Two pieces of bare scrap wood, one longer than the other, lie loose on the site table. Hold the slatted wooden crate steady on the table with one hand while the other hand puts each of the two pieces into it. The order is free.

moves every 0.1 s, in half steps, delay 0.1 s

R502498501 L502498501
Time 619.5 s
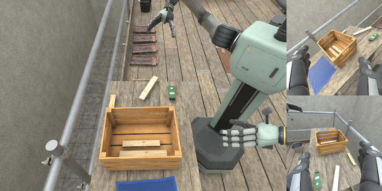C551 R521635476469539413405484527126t500425645i523574647m500574647r477574647e605653544 L578648327420546539558544568126t500576645i523426647m500426647r477426647e697654290

R502504501t500503500i500496500m500496500r500496500 L496502500t500496500i500504500m500504500r500504500
R500514500t500507500i500493500m500493500r500493500 L487510499496502500500t500492500i500508500m500508500r500508500
R498526499503500499500t500510500i500491500m500491500r500491500 L477518498488504501500t500490500i500510500m500510500r500510500
R496538498504502500500t500510500i500490500m500490500r500490500 L468522498477508502500t500490500i500510500m500510500r500510500
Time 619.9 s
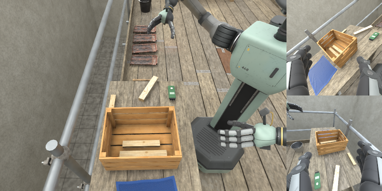C551 R520639476469539413405484527117t500431646i523566647m500566647r477566647e605653544 L575650327421547539559546566117t500568645i523434647m500434647r477434647e694655290

R494550499508504497500t500509500i500490500m500490500r500490500 L463524498465514504500t500491500i500510500m500510500r500510500
R493558501513506495500t500507499i500489499m500489499r500489499 L462522500459518503500t500492500i500510500m500510500r500510500
R491566500519506491500t500506499i500489499m500489499r500489499 L462524500453520502500t500494500i500511500m500511500r500511500
R490572498522508491500t500506500i500490500m500490500r500490500e510470507 L463524498451522501500t500494500i500511500m500511500r500511500
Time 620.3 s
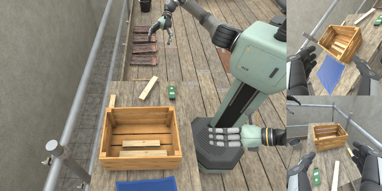C551 R518652476468548419405485529095t500441645i523553646m500553646r477553646e608653545 L566656327424556533565564541095t500559646i523446647m500446647r477446647e683652289

R490576498522510491500t500507499i500496500m500496500r500496500e512464508 L461524499451526501500t500493500i500511500m500511500r500511500
R490574498524510491500t500508499i500496500m500496500r500496500 L459526498451528501500t500492499i500511500m500511500r500511500e449456500
R490574498524510491500t500503500i500499500m500499500r500499500 L459526498452528499500t500491499i500512500m500512500r500512500e455450501
R490576498524510491500t500504501i500494500m500494500r500494500 L461526497453528498500t500491500i500512500m500512500r500512500
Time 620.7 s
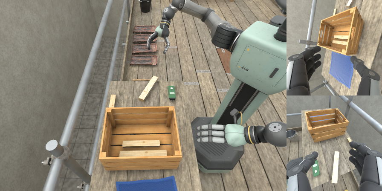C551 R515669476466564431407486533082t500447645i523548646m500548646r477548646e608647546 L557662326430567525570572502074t500551645i523460647m500460647r477460647e671643290

R489576499522510491500t500500501i500499500m500499500r500499500 L461526499455530497500t500490500i500505500m500505500r500505500
R488574497523510493500t500503500 L461526499455532497500t500490500i500504500m500504500r500504500e443454513
R488574497523510493500t500505500i500499500m500499500r500499500 L461526497456532495500t500490500e447448515
R490574498524510491500t500504499i500501500m500501500r500501500 L461526497456534495500t500490500i500502500m500502500r500502500e441456523
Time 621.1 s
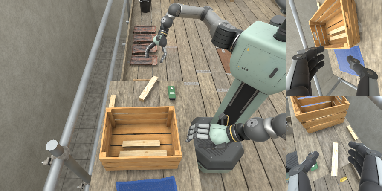C551 R512686476466577445408486537078t500450645i523546646m500546646r477546646e603644546 L547668325438577516568563462057t500541645i523466647m500466647r477466647e659634292

R490576498524510491500 L461528499458536491500t500494499i500505499m500505499r500505499e436466528
R488576497523510493500 L461528499458536491500t500499500i500501500m500501500r500501500e434468533
R488576497523512493500 L461528497460536490500t500498500e440470534
R489576495523512493500 L463528498463538489500
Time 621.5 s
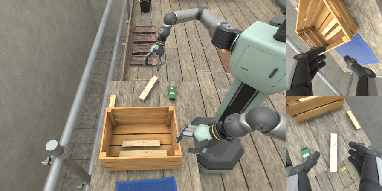C551 R509704475468587462411485542076t500452645i523546646m500546646r477546646e593641545 L538675325447585507556541428049t500536645i523469647m500469647r477469647e645627299

R489574495523510493500e432492486 L463528498464540487500
R489576495523510493500 L463530498464540487500
R488576497523510493500 L463530498465540486500
R490576498522510495500 L464534501466542484500
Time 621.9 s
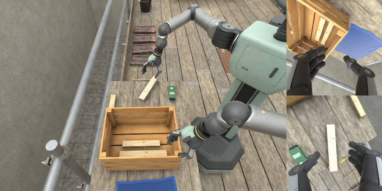C551 R507721475471594480413483546076t500452645i523546646m500546646r477546646e578639541 L530682324457590498534514407048t500534645i523468647m500468647r477468647e632621309

R493566497517508497500 L469534501469540486500
R497560496512506497500 L471538500474536485500e444486567
R499550497507504499500 L476538500481528489500e454488560
R498542499 L480540500487516494500
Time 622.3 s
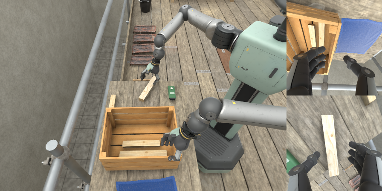C551 R505735475472596491415480548076t500452645i523546646m500546646r477546646e567638537 L523691324466594491508493401048t500534645i523468647m500468647r477468647e620618322

R500530500 L490536498495506497500
R503522499500500500500 L498528499
R504512497 L503516499
R503504499 L502508501
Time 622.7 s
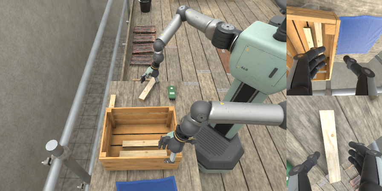C551 R505741475473596492415480548076t500452645i523546646m500546646r477546646e564637535 L521697323467594490505491401048t500534645i523468647m500468647r477468647e618621325

hold
L504498502
hold
hold
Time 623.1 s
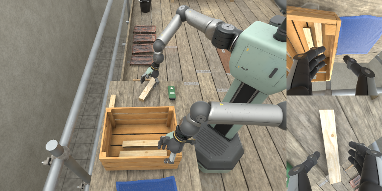C551 R505741475473596492415480548076t500452645i523546646m500546646r477546646e564637535 L521698323467594490505491401048t500534645i523468647m500468647r477468647e618621325

hold
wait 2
R504496500 L506496501
hold
hold
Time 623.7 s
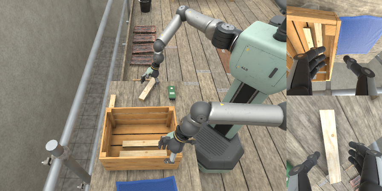C551 R505741475472596492415480548076t500452645i523546646m500546646r477546646e564637535 L521697323467594490505491401048t500534645i523468647m500468647r477468647e618621325

L504498500500502500500
hold
Ri500499500m500499500r500499500 L504500500t500498500i500502500m500502500r500502500
R504510502 L504512502t500495500i500504500m500504500r500504500
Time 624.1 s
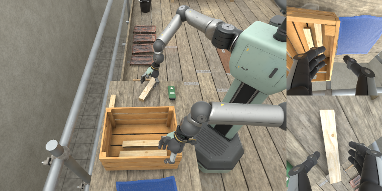C551 R505741475473596492415480548076t500452645i523546646m500546646r477546646e564637535 L521697323467594490505491401048t500534645i523469647m500469647r477469647e618621325

R505522503t500501500i500498500m500498500r500498500e492506494 L504526500t500494499i500503499m500503499r500503499
R505532503i500499500m500499500r500499500e490510493 L503536499t500499500i500501500m500501500r500501500
R505536503t500507500i500496500m500496500r500496500e485502491 L504542497t500497500i500504500m500504500r500504500
R505536503t500502500i500497500m500497500r500497500e483500490 L504540500t500495500i500505500m500505500r500505500
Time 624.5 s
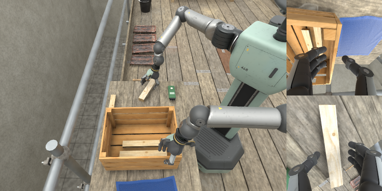C551 R505748475472596492415480548073t500454645i523545646m500545646r477545646e562638534 L521705323467594490504491401041t500530645i523472647m500472647r477472647e618626324

R504530500t500505500i500495500m500495500r500495500 L504534500i500505500m500505500r500505500
R503520499t500505500i500495500m500495500r500495500 L504524500t500495500i500505500m500505500r500505500
R503514499i500498500m500498500r500498500 L503516499t500495500i500505500m500505500r500505500
R503506499t500513499i500494500m500494500r500494500 Lt500495500i500504500m500504500r500504500
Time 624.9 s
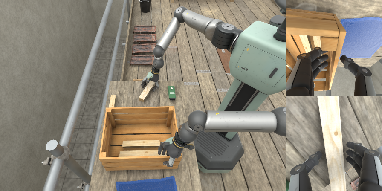C551 R506753476472596492415480548063t500459645i523540646m500540646r477540646e560638532 L521711323467594490505491401029t500524645i523478647m500478647r477478647e617629324

Rt500502500i500498500m500498500r500498500 L504500502t500495498i500503499m500503499r500503499
R504500502t500505500i500496500m500496500r500496500 Lt500499500i500501500m500501500r500501500
Rt500496501i500501500m500501500r500501500 Lt500498500i500501500m500501500r500501500
Rt500501501i500499500m500499500r500499500 Lt500501501
Rt500504500i500495500m500495500r500495500 Lt500497500i500504500m500504500r500504500
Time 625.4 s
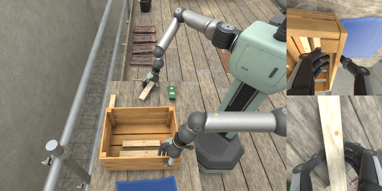C551 R506754476472596492415480548055t500464645i523537646m500537646r477537646e560638532 L521711323467594490505491401023t500521645i523481646m500481646r477481646e617629324

Ri500495500m500495500r500495500 Lt500496500i500504500m500504500r500504500
Rt500505500i500495500m500495500r500495500 Li500504500m500504500r500504500
Rt500505500i500495500m500495500r500495500 Lt500496500i500505500m500505500r500505500
Ri500495500m500495500r500495500 Lt500496500
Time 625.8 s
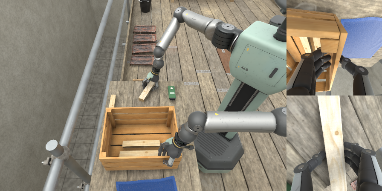C551 R506754476473596492415480548045t500469645i523531647m500531647r477531647e560638532 L521711323467594490505491401014t500517644i523485646m500485646r477485646e617629324

Rt500501500i500495500m500495500r500495500 Lt500496500i500505500m500505500r500505500
Rt500504500i500498500m500498500r500498500 Lt500496500i500505500m500505500r500505500
Rt500514497i500494499m500494499r500494499 Lt500501500i500505500m500505500r500505500
Rt500523492i500490497m500490497r500490497 Li500502500m500502500r500505500
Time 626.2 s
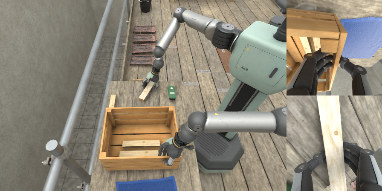C551 R506754476473596492415480548042t500470645i523529647m500529647r477529647e560638532 L521711323467594490505491401007t500515645i523490647m500490647r477490647e617629324

Rt500525491i500488497m500488497r500488497 Lt500492497i500503498m500503498r500503498
Rt500525491i500486497m500486497r500486497 Lt500482492i500507496m500507496r500507496
R503496499 Lt500475488i500511495m500511495r500510495
R503490499 Lt500477488r500511495
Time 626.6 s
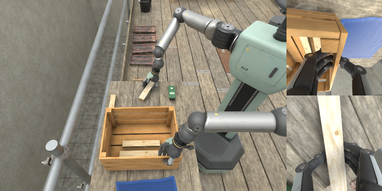C551 R506754476473596492415480548040t500471644i523529647m500529647r477529647e560638532 L521712323467594490505491401004t500513644i523491646m500491646r477491646e617629324

R502480501
R502472501 Lt500479489
R502464501
R503456499
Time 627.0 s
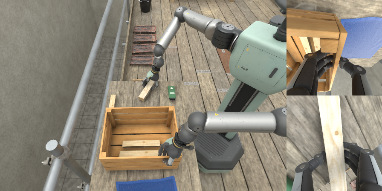C551 R506749476472596492415480548040t500471644i523529647m500529647r477529647e562638534 L521712323467594490504491401004t500512644i523491646m500491646r477491646e617629324

R503452499
R502456501
R502468501
R502482501
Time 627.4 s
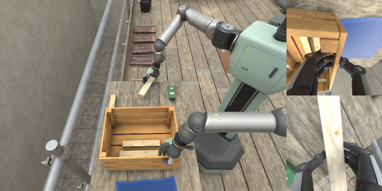C551 R506740476473596492415480548040t500471644i523529647m500529647r477529647e566638536 L521711323467594490504491401004t500512644i523491646m500491646r477491646e617629324

hold
hold
R504482497
R502464492
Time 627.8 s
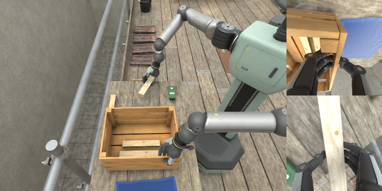C551 R506739475473596492415480548040t500471644i523529647m500529647r477529647e566637536 L521712323467594490504491401004t500512644i523491646m500491646r477491646e617629324

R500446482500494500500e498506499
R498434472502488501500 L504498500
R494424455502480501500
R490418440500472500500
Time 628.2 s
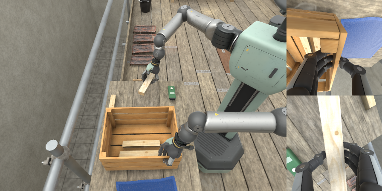C551 R505726469473596490411479541040t500471644i523529647m500529647r477529647e565638535 L521712323467594490504491401004t500512644i523491646m500491646r477491646e617629324

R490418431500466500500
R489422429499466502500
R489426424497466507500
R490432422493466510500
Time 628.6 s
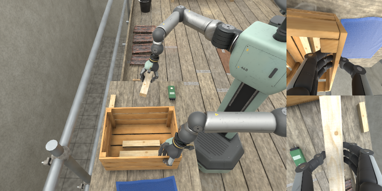C551 R502709453475595482404478517019t500484641i523521645m500521645r477521645e556636530 L521712323467594490504491400004t500512644i523491646m500491646r477491646e617629324

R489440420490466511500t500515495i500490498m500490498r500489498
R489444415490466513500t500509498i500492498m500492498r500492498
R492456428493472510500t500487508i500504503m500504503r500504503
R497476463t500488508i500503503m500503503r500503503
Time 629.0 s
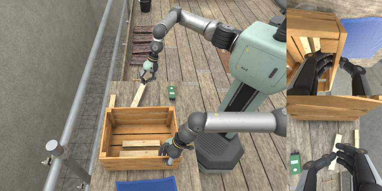C551 R499698436473591470405470496000t500495638i523512644m500513644r477512644e548634524 L521712323467594490504491401004t500512644i523491646m500491646r477491646e617629324

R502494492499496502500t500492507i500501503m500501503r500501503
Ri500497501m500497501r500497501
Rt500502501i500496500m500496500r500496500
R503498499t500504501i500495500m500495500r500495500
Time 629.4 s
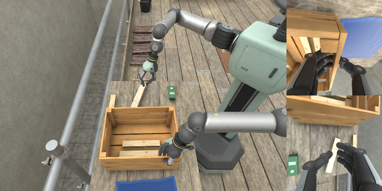C551 R498697435473591469405470494008t500487645i523513647m500513647r477513647e548634524 L521712323467594490504491401004t500512644i523491646m500491646r477491646e617629324

Rt500504500i500495500m500495500r500495500
Rt500505500i500495500m500495500r500495500
Rt500497500i500501500m500501500r500502500
R500504504t500492500i500506500m500506500r500507500
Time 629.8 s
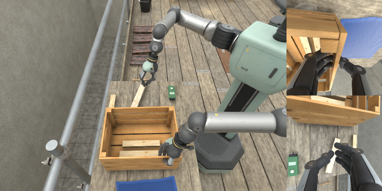C551 R498697434473591469405470494000t500491645i523509647m500509647r477509647e548634523 L521712323467594490504491401004t500512644i523491646m500491646r477491646e617629324

R498510508t500489500i500510500m500510500r500510500
R494518513501504498500t500488500i500512500m500511500r500511500
R491524515501508498500t500488500i500512500m500512500r500512500
R489532519502510496500t500487500i500512500m500512500r500512500
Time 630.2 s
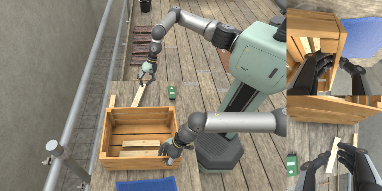C551 R497701437473592470404471497024t500478645i523521647m500521647r477521647e549634524 L521712323467594490504491401004t500512644i523491646m500491646r477491646e617629324

R487538523502514496500t500487500i500512500m500512500r500512500
R483546527503518495500t500487500i500512500m500512500r500512500
R482552529503520495500t500487500i500512500m500512500r500512500
R480554528504520495500t500487500i500512500m500512500r500512500
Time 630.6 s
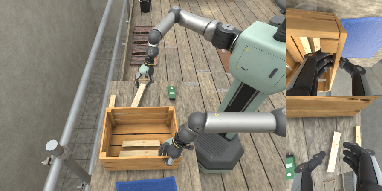C551 R492712443474593475404475508053t500464645i523535647m500535647r477535647e548634524 L521712323467594490504491401004t500512644i523491646m500491646r477491646e617629324

R480556528504520495500t500488500i500512500m500512500r500512500
R481556526504522495500i500508500m500508500r500508500
R483556527504522495500
R485554522502520496500
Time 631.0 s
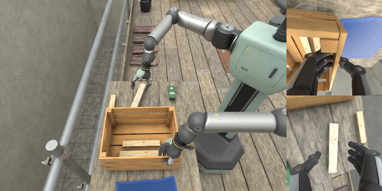C551 R488725449474595483405478523075t500453645i523546647m500546647r477546647e546635521 L521712323467594490504491401004t500512644i523491646m500491646r477491646e617629324

R489552519502518496500
R493546514503514499500
R495540511503510499500
R499534506
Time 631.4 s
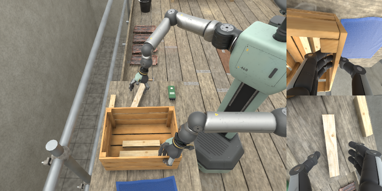C551 R485736453474596487408480532076t500453645i523546647m500546647r477546647e543636518 L521712323467594490504491401004t500512644i523491646m500491646r477491646e617629324

R501528503500502500500
R502520501
R503512499
R502506501
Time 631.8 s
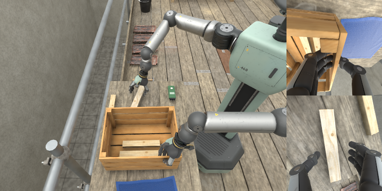C551 R485741453474596487408480533076t500453645i523546647m500546647r477546647e542637517 L521712323467594490504491401004t500512644i523491646m500491646r477491646e617629324

R502502501
hold
hold
R504510500r500499500
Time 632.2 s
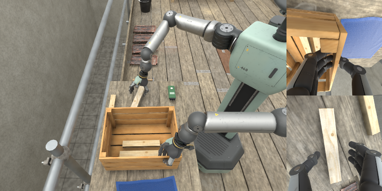C551 R485742453474596487408480533076t500453645i523546647m500546647r477546647e542637517 L521712323467594490504491401004t500512644i523491646m500491646r477491646e617629324

R504522502t500501500i500499500m500499500
R504532502
R504536502t500507500i500496500m500496500r500497500
R504534502t500502500i500497500m500498500
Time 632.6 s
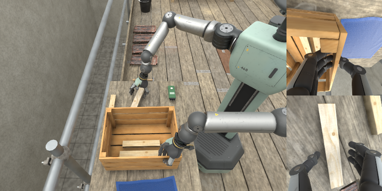C551 R485749454474596488408480533073t500454645i523545647m500545647r477545647e540638515 L521712323467594490504491401004t500512644i523491646m500491646r477491646e617629324

R502530501t500504500i500495500m500495500r500495500
R503522499499500502500t500504500i500495500m500495500r500495500
R503514499i500495500m500495500r500495500
Ri500498500m500499500r500498500
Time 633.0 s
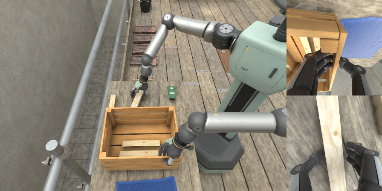C551 R485753454474596487408480533064t500458645i523540647m500540647r477540647e539639513 L521711323467594490504491400004t500512644i523491646m500491646r477491646e617629324

Rt500510499i500495499m500495499r500495499
Rt500517498i500492499m500492499r500492499
Ri500492499m500492499r500492499
Rt500499501i500500501m500500501r500500501 Lr500512494
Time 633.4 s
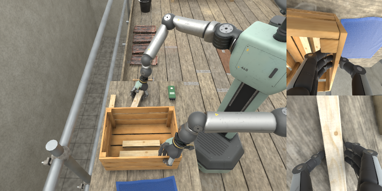C551 R485754454475596487408480533046t500469644i523533646m500533646r477533646e539639513 L521712323467594490504491401004t500512644i523491646m500491646r477491646e617629324

R502494501i500502501m500501501r500502501
R504490502t500492502
Rt500493501
Rt500497500
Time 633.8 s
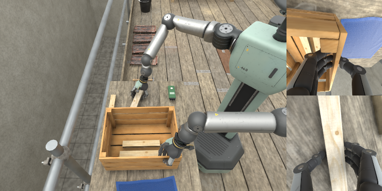C551 R485753454474596487408479533053t500464645i523534647m500534647r477534647e539639514 L521712323467594490504491401004t500512644i523491646m500491646r477491646e617629324

R501496498t500500499
Rt500505500i500496500m500496500r500496500
Rt500505500i500495500m500495500r500495500
Rt500505500i500495500m500495500r500495500
Rt500505500i500495500m500494500r500494500
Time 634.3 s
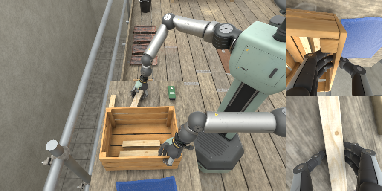C551 R485753454474596487408479533047t500466645i523531647m500531647r477531647e539639513 L521712323467594490504491401004t500512644i523491646m500491646r477491646e617629324

Rt500505500i500494500m500494500r500494500
Rt500501500i500498500m500499500r500499500
Rt500510498i500496499m500496499r500496499
Rt500519494i500491497m500491497r500491497
Rt500526491i500487496m500487496r500487496
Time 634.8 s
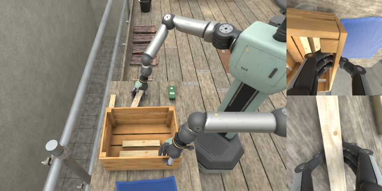C551 R485753454474596487408479533042t500469645i523528647m500528647r477528647e539639513 L521712323467594490504491401004t500512644i523491646m500491646r477491646e617629324

Rm500487496
R504494500t500525492i500487497m500486497r500486497
R504486500
R503476499
